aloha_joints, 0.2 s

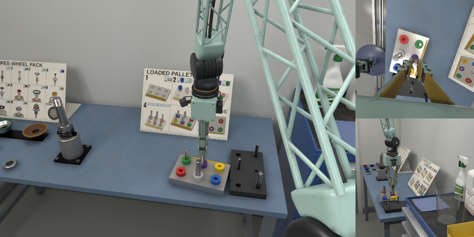R joints 67 43 121 -1 16 -67, 277 -598 123, 0 0 -100, 0 -100 0, 17. Torso joints 232. Base. Camera 216 219 816, 16 -81 -56, -98 -17 -2
[1.177, 0.757, 2.114, -0.014, 0.273, -1.166, 0.10, 0.232, 0.000, 0.000, 0.000]

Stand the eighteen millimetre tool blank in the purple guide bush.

[1.177, 0.764, 2.114, -0.015, 0.265, -1.165, 0.05, 0.232, 0.000, 0.000, 0.000]
